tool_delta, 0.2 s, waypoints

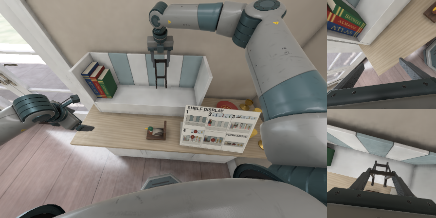R -16 371 634, 0 97 25, 100 0 3, 74. L -431 492 304, -19 90 40, 76 39 -52, 128. Base. Camera 1524, 0 79 61, 100 0 0

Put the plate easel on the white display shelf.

R499448551499501508490 L500500500 B500500500
